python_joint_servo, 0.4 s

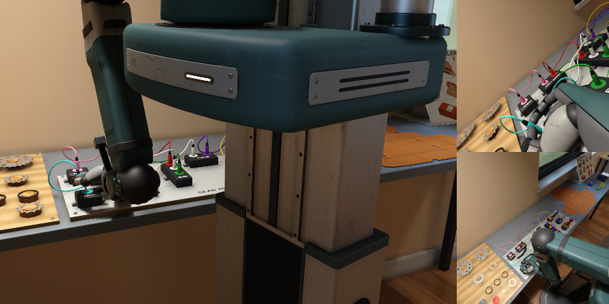R joints 92 91 112 -95 87, 75 -466 62, 57 -78 -27, -82 -55 -15, 0, tips 16 36 105, 19 54 107, 6 46 63. Torso joints 823. Base. Camera 397 457 426, -59 -75 -31, -79 62 2
arm.servo_j([1.612, 1.585, 1.946, -1.652, 1.527])
arm.gripper.move(0.000)
arm.move_thumb(0.016, 0.036, 0.105)
arm.move_index(0.019, 0.054, 0.107)
arm.move_middle(0.006, 0.046, 0.063)
torso.move(0.823)
base.move(0.000, 0.000, 0.000)

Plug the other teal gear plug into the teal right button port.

arm.servo_j([1.614, 1.611, 1.920, -1.665, 1.531])
arm.move_thumb(0.018, 0.043, 0.102)
arm.move_index(0.021, 0.046, 0.101)
arm.move_middle(0.006, 0.045, 0.062)
